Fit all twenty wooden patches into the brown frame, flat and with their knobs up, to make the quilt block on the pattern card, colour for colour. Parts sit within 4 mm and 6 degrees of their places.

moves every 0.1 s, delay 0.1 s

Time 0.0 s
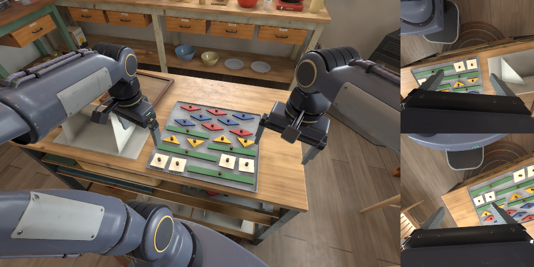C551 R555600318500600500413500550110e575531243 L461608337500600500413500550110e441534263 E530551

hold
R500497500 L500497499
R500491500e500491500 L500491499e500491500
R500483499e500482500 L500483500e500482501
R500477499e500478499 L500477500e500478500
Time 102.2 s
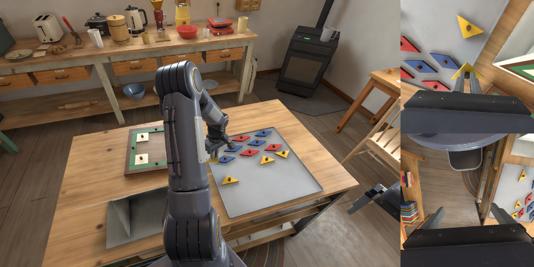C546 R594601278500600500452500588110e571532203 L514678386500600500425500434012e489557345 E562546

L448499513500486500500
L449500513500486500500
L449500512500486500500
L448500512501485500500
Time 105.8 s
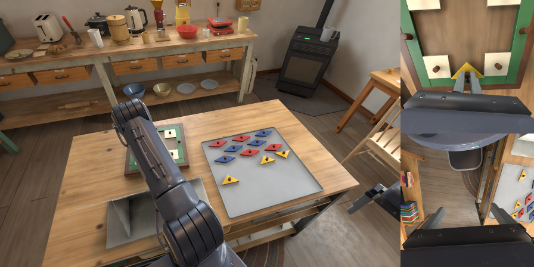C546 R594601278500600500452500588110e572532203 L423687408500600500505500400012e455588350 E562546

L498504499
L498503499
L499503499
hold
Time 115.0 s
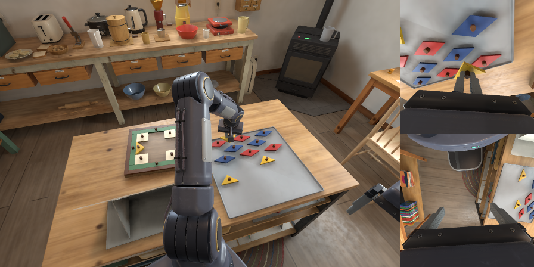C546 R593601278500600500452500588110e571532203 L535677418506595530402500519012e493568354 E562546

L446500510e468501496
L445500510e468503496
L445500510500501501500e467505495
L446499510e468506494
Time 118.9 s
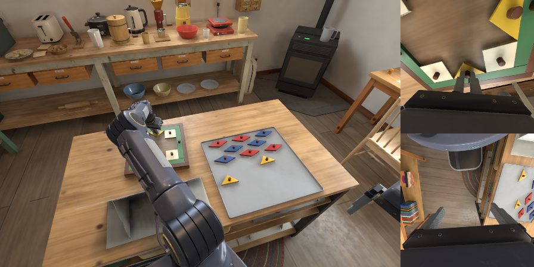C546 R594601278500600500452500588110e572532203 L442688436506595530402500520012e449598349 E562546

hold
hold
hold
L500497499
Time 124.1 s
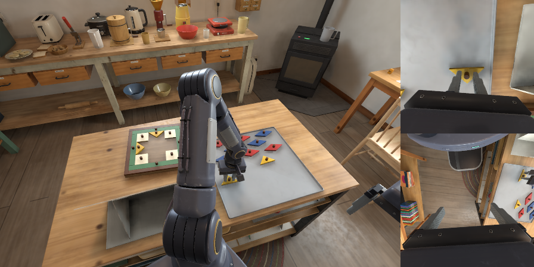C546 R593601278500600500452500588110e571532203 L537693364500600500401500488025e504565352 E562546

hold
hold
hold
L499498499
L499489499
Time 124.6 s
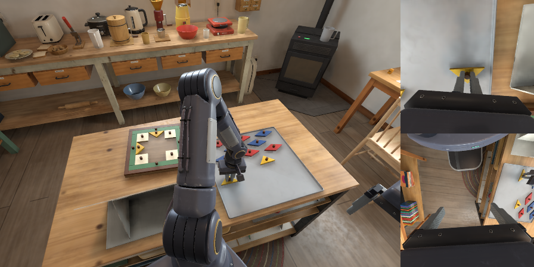C546 R593601278500600500452500588110e571532203 L537692364500600500401500488012e503564352 E562546

L498479501
L493472507
L486470515500501500500
L475476525
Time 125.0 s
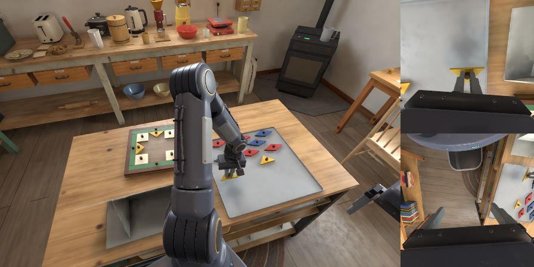C546 R593601278500600500452500588110e571532203 L534682367500600500401500489012e496558347 E562546

L466485532500501500500e472498495
L460492535500501500500e473503499
L457496533500501500500e476505500
L456499529500501500500e478506500
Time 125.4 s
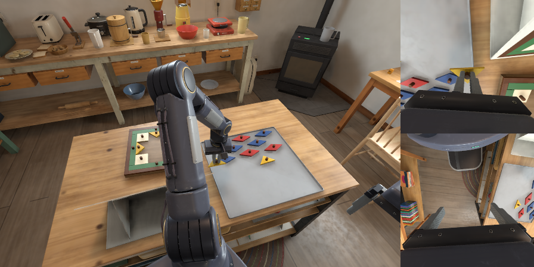C546 R594601278500600500452500588110e571532203 L515677383500600500400500490012e485558345 E562546

L453500526e479507499
L452500521500501500500e479506498
L449499518e478505497
L448499514501501501500e478504495
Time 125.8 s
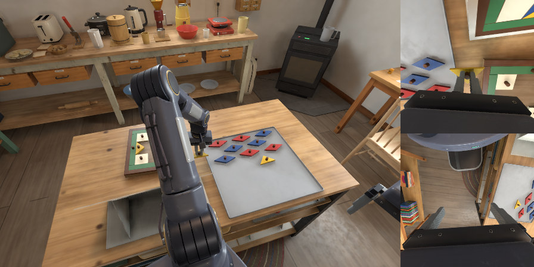C546 R594601278500600500452500588110e571532203 L497677391501600499400500491012e475560344 E562546

L447500510
L447500505500501500500
L446500501500502500500
L446500497
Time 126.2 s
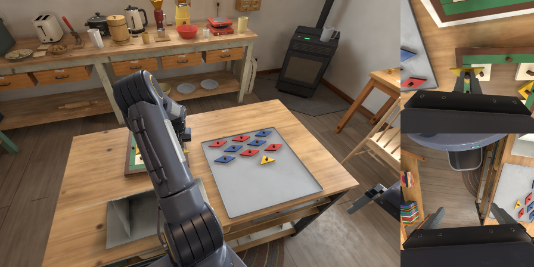C546 R594601278500600500452500588110e571532203 L473678394500600500400500494012e466562341 E562546

L448501494
L455503492
L464505492500501500500e482506492
L474508494
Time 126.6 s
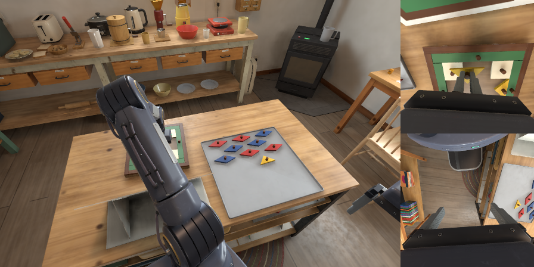C546 R594601278500600500452500588110e572532203 L454679391500600500400500495012e458564337 E562546

L484509495
L493505497
L498501499
hold
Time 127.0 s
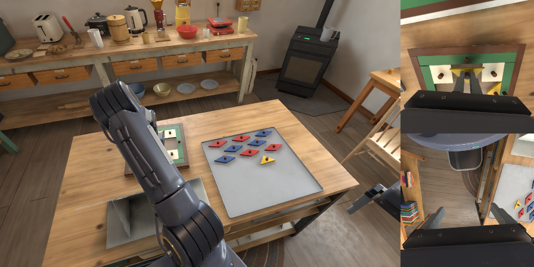C546 R594601278500600500452500588110e572532203 L450682390500600500400500495012e455566337 E562546

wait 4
L500499498
hold
hold
hold
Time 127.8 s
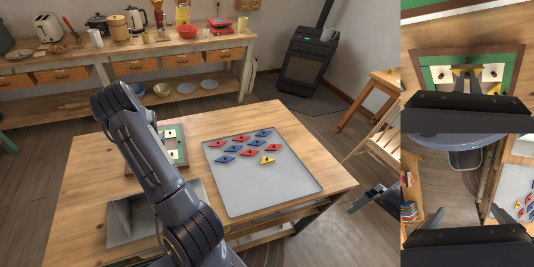C546 R594601278500600500452500588110e572532203 L450682390500600500400500495012e455566337 E562546

L500505500
L500510500
L500510499
L500508499
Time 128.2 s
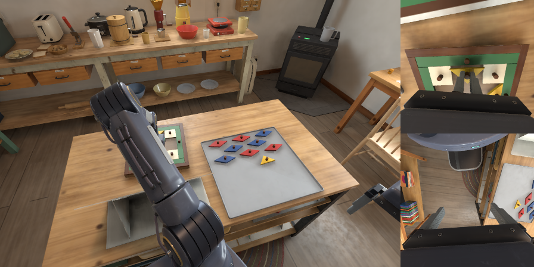C546 R594601278500600500452500588110e572532203 L450685390500600500400500495012e455568338 E562546

L500506500
L500505500
L500505498
L500505497
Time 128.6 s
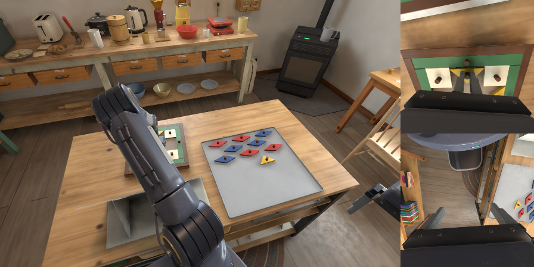C546 R594601278500600500452500588110e572532203 L450688390500600500400500495012e454570339 E562546

L500504497
L500503498
hold
hold
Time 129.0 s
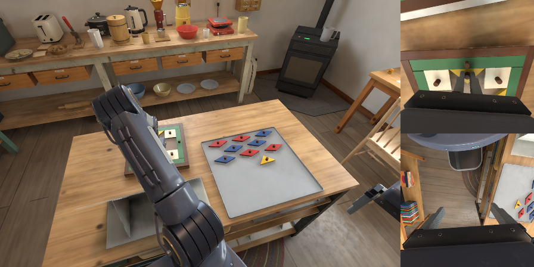C546 R594601278500600500452500588110e572532203 L450689390500600500400500495012e454570339 E562546

L500501499500500500515
hold
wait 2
L499498499
L499490499
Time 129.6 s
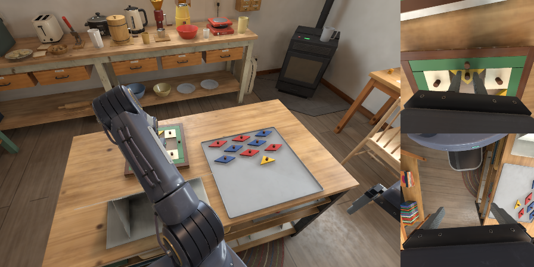C546 R594601278500600500452500588110e572532203 L450689390500600500400500495027e454570339 E562546

L502482499
L512478499500499500500
L524478500
L539482501500499500500
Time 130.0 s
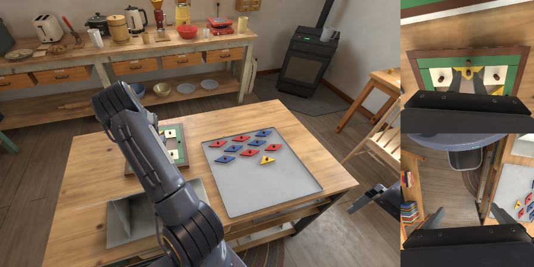C546 R594601278500600500452500588110e572532203 L454682390500600500400500494027e459564337 E562546

L550489500500498500500e520488503
L555494500
L556497500500498499500
L556499501
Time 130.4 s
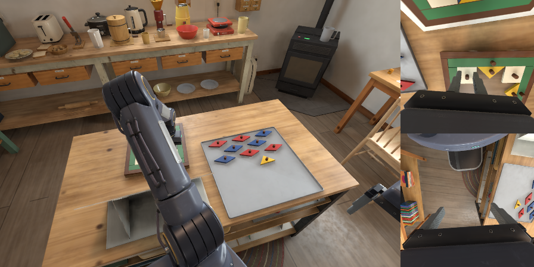C546 R594601278500600500452500588110e572532203 L475677390500600500400500492027e468559340 E562546

L554500500500499500500
L555500500500498500500
L555499500e522504512
L554499500500499500500e522506512
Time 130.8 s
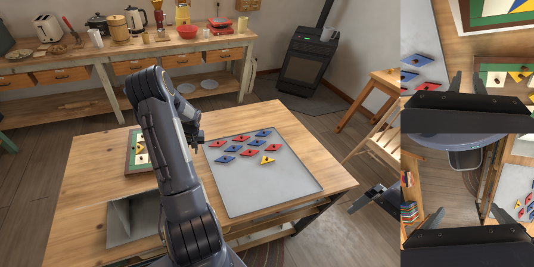C546 R594601278500600500452500588110e571532203 L500678391500600500401500489027e478560345 E562546

L556499501500498500500e525507513
L554500501
L555499500500499499500
L555499500500498499500
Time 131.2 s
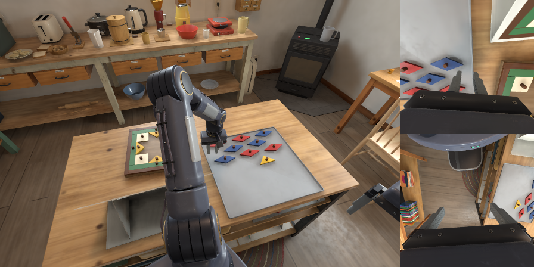C546 R594601278500600500452500588110e571532203 L525678391500600500401500487027e490563351 E562546

L554499500500498500500
L556500501
L556500501500498500500e531516510
L555499500e532518508
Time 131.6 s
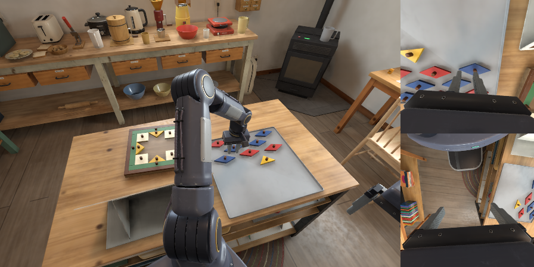C546 R593601278500600500452500588110e571532203 L549678392499600500401499484027e504569355 E562546

L555500500501498499500e534518506
L556502500
L554505500500499500500
L544510500500499500500
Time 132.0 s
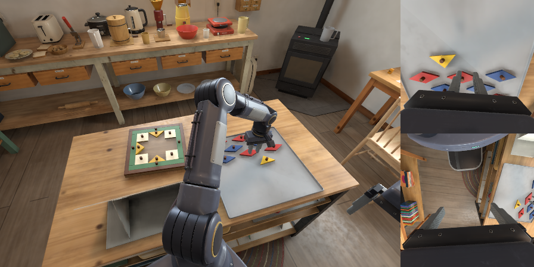C546 R593601278500600500452500588110e571532203 L573678392500600500402500482027e520578357 E562546

L535514500
L521517500501499499500
L510517500
L503510500500499500500
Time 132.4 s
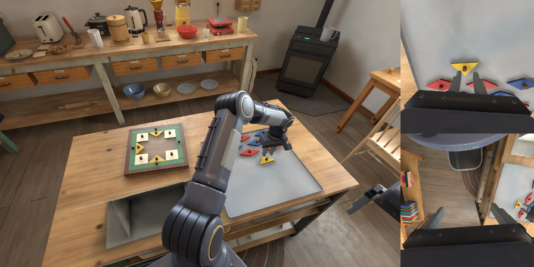C546 R593601278500600500452500588110e571532203 L587685393500600500402500480027e529587358 E562546

hold
hold
hold
hold
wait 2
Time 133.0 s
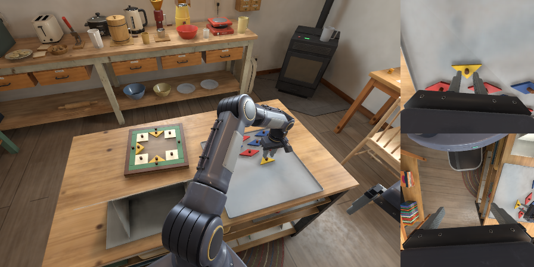C546 R593601278500600500452500588110e571532203 L587687393500600500402500479027e530587358 E562546

L499499500
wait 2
L499500500
L499501500
L499507500
L500513500
L500515499
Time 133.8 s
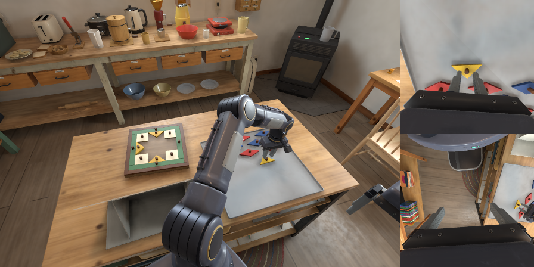C546 R593601278500600500452500588110e571532203 L587689393500600500402500479027e531590358 E562546

L499512499
L499506499
hold
L500499500
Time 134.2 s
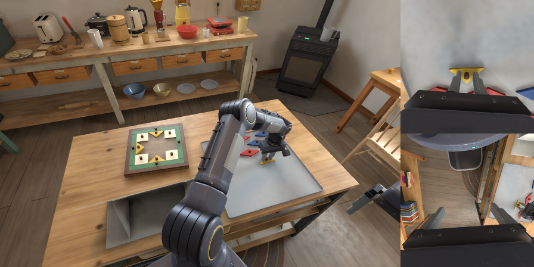C546 R593601278500600500452500588110e571532203 L587693393500600500402500479027e531592358 E562546

L500499500500500500481
hold
hold
hold
hold
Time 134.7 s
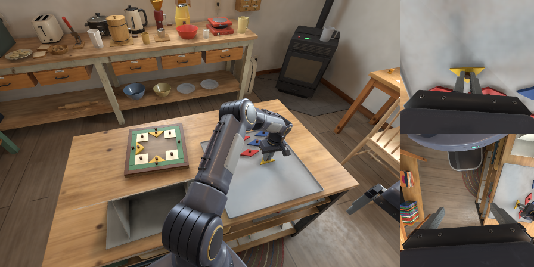C546 R593601278500600500452500588110e571532203 L587693393500600500402500479012e532592358 E562546

hold
L499498499
L499489499
L497478500e493488499
L490470502500495499500e486481499
L479470504500490500500e481476498
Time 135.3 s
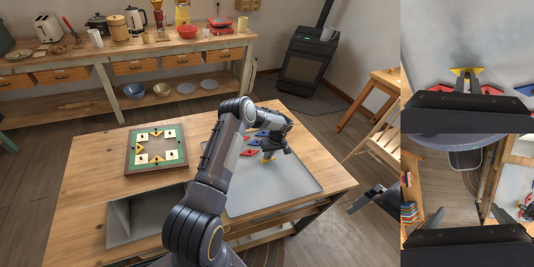C546 R593601278500600500452500588110e571532203 L586687393500600500402500478012e528586358 E562546

L466476506500486500500
L454485509500483500500
L448492510500483500500
L447496510500483500500
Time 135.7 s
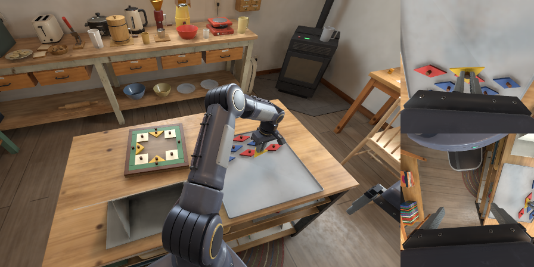C546 R593601278500600500452500588110e571532203 L570678397500600500410500457012e516575357 E562546

L447499510499483500500
L445500510499483500500
L446500510500483500500e472492498
L446499510500482501500e472493497
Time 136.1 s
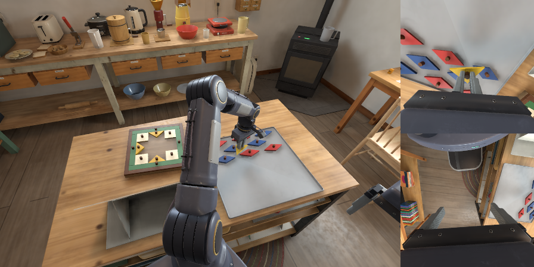C546 R593601278500600500452500588110e571532203 L547678401500600500424500435012e503570356 E562546

L448499510500483500500
L448499510500483500500
L447499510500483500500
L447500510500483500500
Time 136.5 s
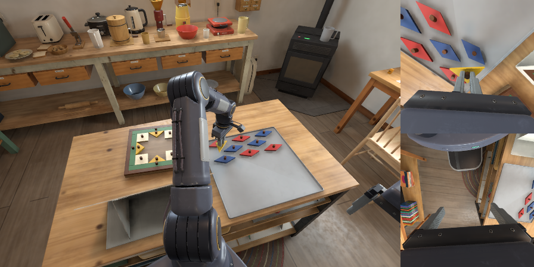C546 R593601278500600500452500588110e571532203 L524678405500600500444500417012e493568354 E562546

L446499510500483500500
L447499510500483501500
L446499510501483501500
L448500510501483500500e478506499
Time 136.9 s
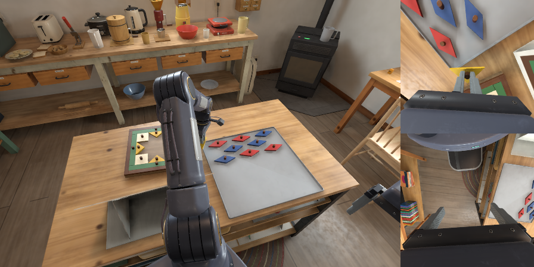C546 R594601278500600500452500588110e571532203 L500677410500600500468500405012e485568353 E562546

L446500511500483500500
L449502509500483500500
L455503508500485500500
L463504507500488500500
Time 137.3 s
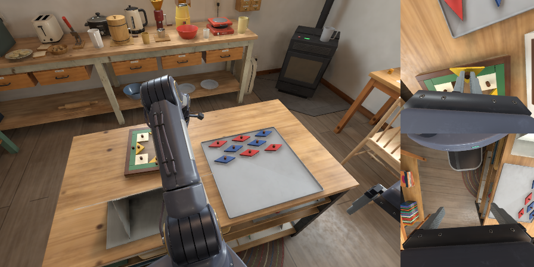C546 R594601278500600500452500588110e572532203 L478678415500600500493500400012e476572353 E562546

L474507504501491500500
L484509502501494500500
L492506500
hold
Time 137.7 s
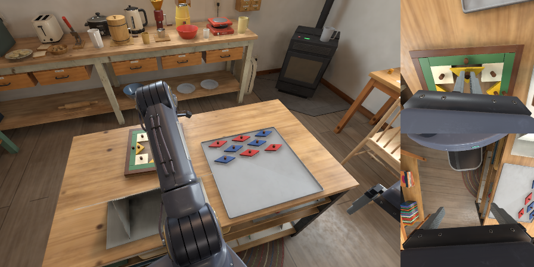C546 R594601278500600500452500588110e572532203 L468682416500600500505500400012e473576354 E562546

hold
hold
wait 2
L501499499
hold
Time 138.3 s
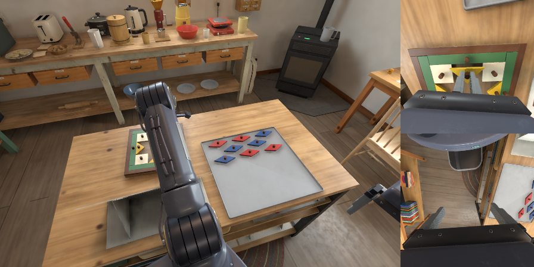C546 R594601278500600500452500588110e572532203 L468682416500600500505500400012e473576354 E562546

hold
hold
L499504499
L499509499
L499510499
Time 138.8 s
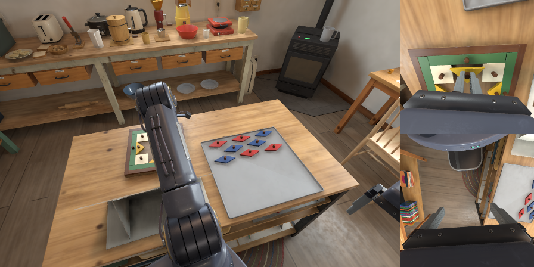C546 R594601278500600500452500588110e571532203 L468684416500600500505500400012e473577355 E562546

L499508499
L499506499
L500505499
L501505499
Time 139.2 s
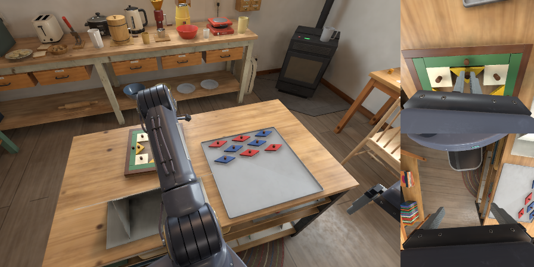C546 R594601278500600500452500588110e571532203 L468687416500600500505500400012e473579356 E562546

L502504499
L501503499
L500502499
L500501499
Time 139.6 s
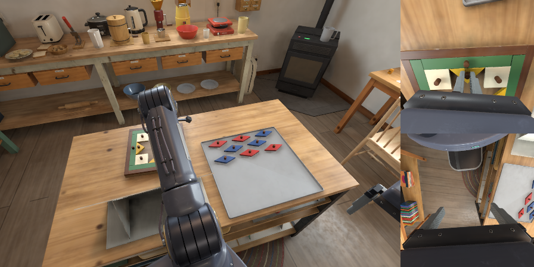C546 R594601278500600500452500588110e572532203 L468689416500600500505500400012e474580356 E562546

hold
hold
L500500499500500500515
hold
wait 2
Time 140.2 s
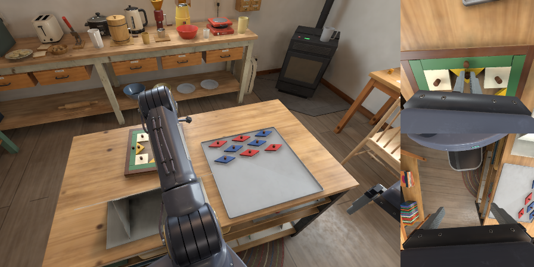C546 R594601278500600500452500588110e571532203 L468689416500600500505500400021e474580356 E562546

hold
hold
L499494499
L499486499
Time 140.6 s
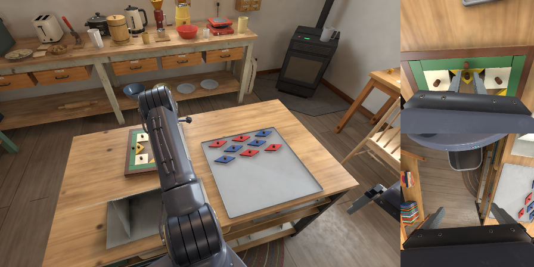C546 R594601278500600500452500588110e571532203 L468688416500600500505500400027e474580356 E562546

L506480499500504500500
L517477499500510500500
L529479498500515501500
L537485497500517501500e512488497
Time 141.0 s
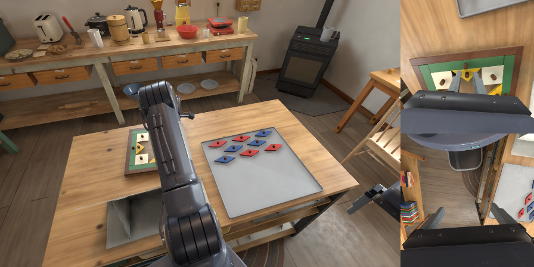C546 R594601278500600500452500588110e571532203 L478679416499600500488500401027e477573354 E562546

L541492497500517501500e512493499
L543496498500518500500
L543498498500517500500
L543499497500517500500
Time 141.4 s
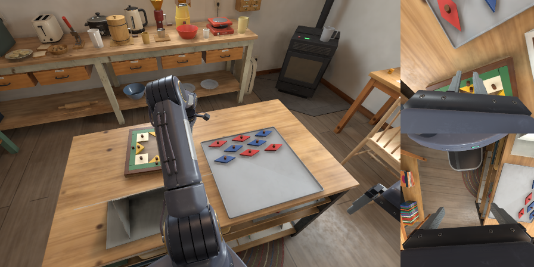C546 R594601278500600500452500588110e571532203 L494677416499600501466500406027e483571354 E562546

L543499497500518501500
L541499497501517501500
L541499497501517500500
L543499498500517500500
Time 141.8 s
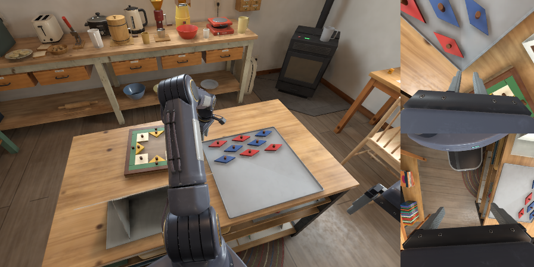C546 R594601278500600500452500588110e571532203 L513677415498600502442500419027e491571356 E562546

L542499498500517501500
L544500498501517500500e517507505
L543499498501517500500e516508505
L542499497500517500500
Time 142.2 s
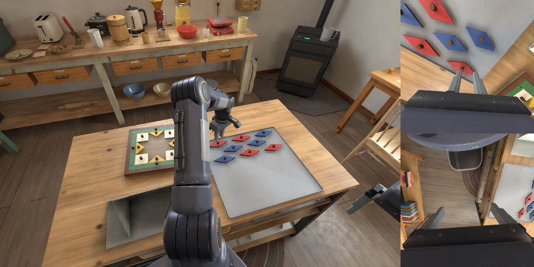C546 R593601278500600500452500588110e571532203 L532677414497600503423500436027e499574358 E562546

L542499498501517500500
L542500497501518500500
L540499498501516500500
L533499498501513500500
